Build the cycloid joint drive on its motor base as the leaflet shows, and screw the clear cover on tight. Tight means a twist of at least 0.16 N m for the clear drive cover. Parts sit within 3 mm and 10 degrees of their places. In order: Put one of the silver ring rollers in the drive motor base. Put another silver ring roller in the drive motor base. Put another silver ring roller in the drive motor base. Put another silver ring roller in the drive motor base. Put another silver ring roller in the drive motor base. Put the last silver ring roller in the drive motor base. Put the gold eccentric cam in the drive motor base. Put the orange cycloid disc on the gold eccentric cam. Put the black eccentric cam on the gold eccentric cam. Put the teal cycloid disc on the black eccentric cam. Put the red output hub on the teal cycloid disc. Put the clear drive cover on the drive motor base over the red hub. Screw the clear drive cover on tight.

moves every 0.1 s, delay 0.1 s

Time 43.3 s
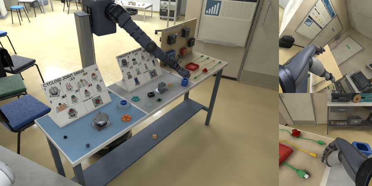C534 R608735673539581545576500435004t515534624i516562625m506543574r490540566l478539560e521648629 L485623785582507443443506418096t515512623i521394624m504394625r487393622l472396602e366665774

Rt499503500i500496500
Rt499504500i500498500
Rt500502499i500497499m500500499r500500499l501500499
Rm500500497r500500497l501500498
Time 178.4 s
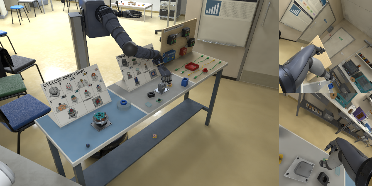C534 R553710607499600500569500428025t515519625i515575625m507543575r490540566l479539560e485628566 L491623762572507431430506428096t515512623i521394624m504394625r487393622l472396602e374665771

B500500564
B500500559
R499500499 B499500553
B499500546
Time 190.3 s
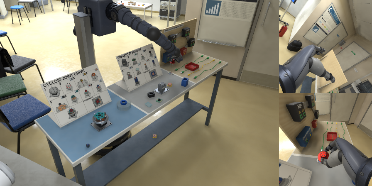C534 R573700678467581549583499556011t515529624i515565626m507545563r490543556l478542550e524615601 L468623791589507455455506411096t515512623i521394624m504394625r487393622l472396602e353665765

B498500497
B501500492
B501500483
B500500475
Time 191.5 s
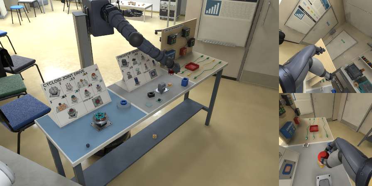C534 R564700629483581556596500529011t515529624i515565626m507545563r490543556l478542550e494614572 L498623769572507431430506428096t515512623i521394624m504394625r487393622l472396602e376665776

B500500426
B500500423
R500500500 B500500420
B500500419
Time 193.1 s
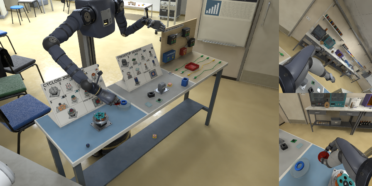C534 R460700528535581547581500441011t515529624i515565626m507545563r490543556l478542550e372614550 L532623664487507401401506513096t515512623i521394624m504394625r487393622l472396602e466665766

R501499501 B500500456
L500500502 B500500463
B500500469
B500500476
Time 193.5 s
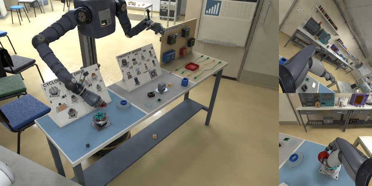C534 R439700523541581543572500431011t515529624i515565626m507545563r490543556l478542550e354614556 L529623649475507403404506526096t515512623i521394624m504394625r487393622l472396602e477665758

R501500500 B500500484
R502500500 L501500501 B500500492
hold
hold
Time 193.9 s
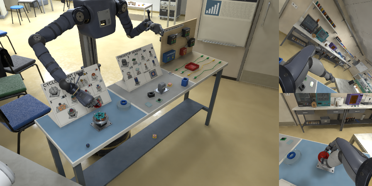C534 R433700522543581541569500428011t515529624i515565626m507545563r490543556l478542550e347615560 L528623644471507405405506530096t515512623i521394624m504394625r487393622l472396602e481665755

hold
hold
hold
R504506493
R509512486
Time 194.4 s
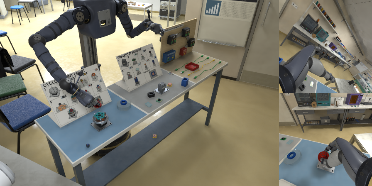C534 R433700522543581541569500428011t515529624i515565626m507545563r490543556l478542550e347615559 L528623644471507405405506530096t515512623i521394624m504394625r487393622l472396602e481665755

R510514485
R508514488500499501500
R504509494
hold
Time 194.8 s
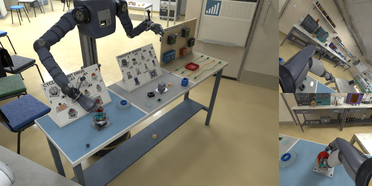C534 R437706516542581541570500428012t515529624i515565626m507545563r490543556l478542550e353623559 L528623644471507405405505530096t515512623i521394624m504394625r487393622l472396602e481665755

hold
hold
hold
hold
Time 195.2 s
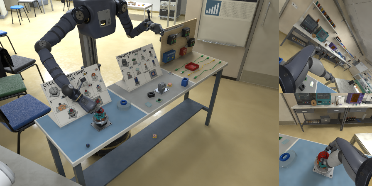C534 R437707516542581541570500429012t515529624i515565626m507545563r490543556l478542550e354624559 L528623645471507405405506530096t515512623i521394624m504394625r487393622l472396602e481665755

R500501499500501499500
R499503499500502498500
R498504499500502498500
R498504499
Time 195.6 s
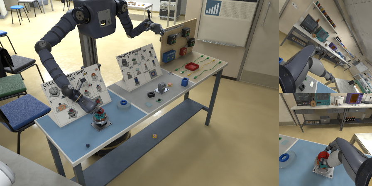C534 R437708516543580541569499428011t515529624i515565626m507545563r490543556l478542550e354624559 L528623644471507405405506530096t515512623i521394624m504394625r487393622l472396602e481665755

R499505499500500499500
R500505500
R500505500
R500505500
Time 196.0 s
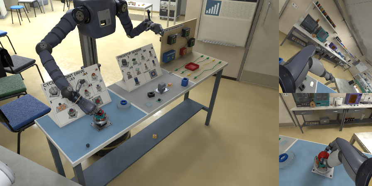C534 R437710515545580540568498427011t515529624i515565626m507545563r490543556l478542550e354627560 L528623644471507405405506530096t515512623i521394624m504394625r487393622l472396602e481665755

R500505500
R500504500
R500504500
R500505500
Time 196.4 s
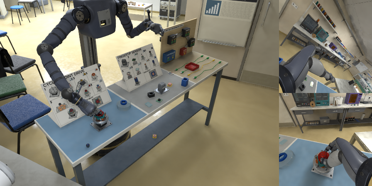C534 R437712515545580540568498427011t515529624i515565626m507545563r490543556l478542550e355629560 L528623644471507405405506530096t515512623i521394624m504394625r487393622l472396602e481665755

R500505501
R500505500
R500504500
hold
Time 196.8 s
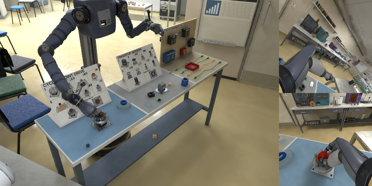C534 R437714515545579541568498427012t516528624i515564626m507545563r490543556l478542550e357631561 L528623645471507405405506530096t515512623i521394624m504394625r487393622l472396602e481665755

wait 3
Rt500505499i500496499
Rt500499500i500499500
Rt500498500i500502500
Rt500497500i500503500
Rt500497500i500504500
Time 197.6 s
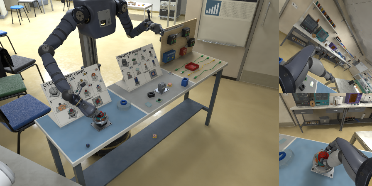C534 R437715515545580540568498427014t516526625i515565626m507545563r490543556l478542550e357631561 L528623645471507405405506530096t515512623i521394624m504394625r487393622l472396602e481665755

Rt500495500i500506500m500500502r500499502l500499501
Rt500497500i500504500m500499506r501497503l501498505
Rr500499505l500499504
Rm499500506r500499503l501498504
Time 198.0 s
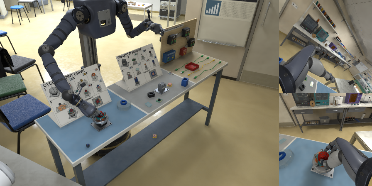C534 R437715515545580540568498427021t515522625i515571626m507545565r490542557l478541552e357631561 L528623645471507405405506530096t515512623i521394624m504394625r487393622l472396602e481665755

Rm499500506r500501505l500499504
R500497500m500500502r500499505l501499504
R500492501m500500502r500499505
R502486503500502500500m500500502
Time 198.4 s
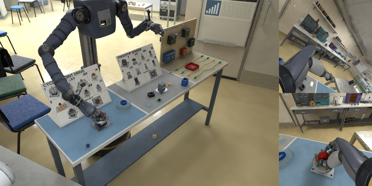C534 R437714515545580540568498427021t515522625i515572626m506544572r490541563l478539558e357631561 L528623644471507405405506530096t515512623i521394624m504394625r487393622l472396602e481665755

R506481505500504500500m500500502l500500501
R515482513501507499500m500500502
R527488522502513498500
R535497532502518498500t500497500i500503500
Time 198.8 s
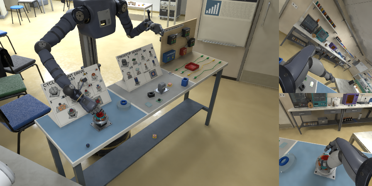C534 R442707519549579537561499421021t515522625i515572626m506544574r490540566l479539559e352623559 L528623644471507405405506530096t515512623i521394624m504394625r487393622l472396602e481665755

R540502537501520499500
R536502541499518502500t500493500i500507500
R524498542496513508500t500487500i500512500
R513497540494505514500t500494500i500506500
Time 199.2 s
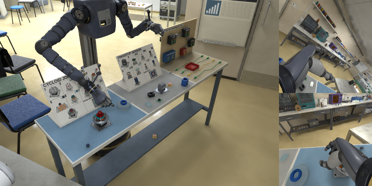C534 R457707534557578524540499408026t515519625i515575626m506544574r490540566l478539559e356622557 L528623645471507405405506530096t515512623i521394624m504394625r487393622l472396602e481665755

R509500537494498516500t500489500i500510500
R514503537493496519500t500496500i500504500
R522504538491498525500t500488500i500511500
R526507536491501527500t500484499i500516499
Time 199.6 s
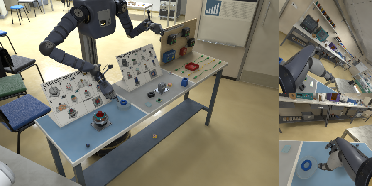C534 R461707551538591514538498408044t515507625i515587626m506544574r490540566l478539559e365624554 L527623645471507405405506530096t515512623i521394624m504394625r487393622l472396602e481665755

R526511530491505526500t500483498i500517498
R520515520493505519500e556525507
R511517510496503510500
R503514503498502504500
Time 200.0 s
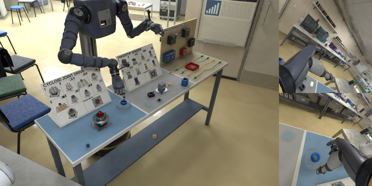C534 R471713564502600501534500406070t515489623i515605624m506544574r490540566l478539559e392638556 L528623645471507405405505530096t515512623i521394624m504394625r487393622l472396602e481665755

hold
R499501499
hold
hold
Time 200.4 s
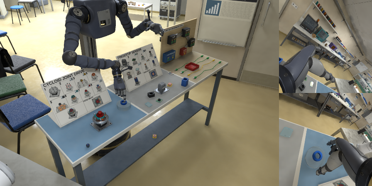C534 R470715564500600500533500406071t515488623i515605624m506544574r490540566l478539559e393639557 L527623644471507405405506530096t515512623i521394624m504394625r487393622l472396602e481665755

hold
R500500500
hold
hold
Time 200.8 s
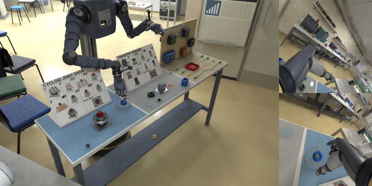C534 R471716564500600500533500406072t515488623i515605624m506544574r490540566l478539559e393639557 L528623645471507405405506530096t515512623i521394624m504394625r487393622l472396602e481665755

hold
Ri502500500m500499504
Ri504500500m499503522
Ri507501500m498526543
Ri507501500m500552545
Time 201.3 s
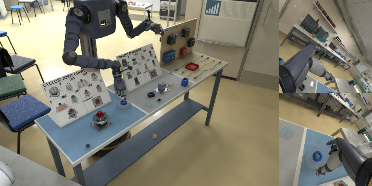C534 R471716564500600500533500406071t515488623i518605624m506544588r490540566l478539559e393639557 L528623645471507405405506530096t515512623i521394624m504394625r487393622l472396602e481665755

Rm501553528
Rm502539508
Rm501519500
hold
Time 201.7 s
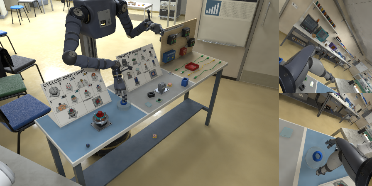C534 R471716564500600500533500406096t515488623i524606624m506598626r490540566l478539559e393639557 L528623645471507405405506530096t515512623i521394624m504394625r487393622l472396602e481665755

hold
hold
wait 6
R502505500t500510502i500490502m500493500
R503511500500499500500t500515502i500486502m500488500
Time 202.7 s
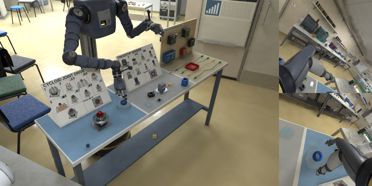C534 R471716564500600500533500406096t515488623i524606624m506606625r490540566l478539559e393639557 L528623645471507405405506530096t515512623i521394624m504394625r487393622l472396602e481665755

R503513500t500516501i500485501m500488500
R503513501t500512500i500489500m500488500
R502515501t500511500i500490500m500488500
R501517500t500507500i500496500m500488500
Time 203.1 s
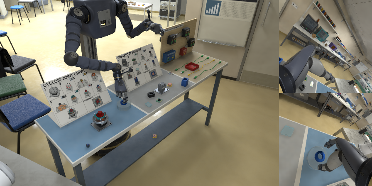C534 R472721564500600500534500406071t515505625i524589626m506593625r490540566l478539559e395641558 L528623645471507405405506530096t515512623i521394624m504394625r487393622l472396602e481665755

R500514500i500496500m500495500
R500510500t500501500i500500499m500500499
R500505500t500505500i500497500m500499500r500500499l500500499
Rt500501500i500498500m500498500r500501500l501500500
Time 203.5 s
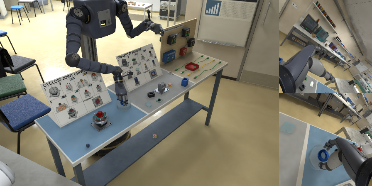C534 R472727564500600500534500406057t515512625i524583626m506584625r490540566l478539559e396644560 L528623645471507405405506530096t515512623i521394624m504394625r487393622l472396602e481665755

Rt500505499i500497500m500496500r500500499
Rt500502500i500497500m500497500r500500501l500500501
Rt500510500i500489500m500490500
Rt500502500i500498500m500499500
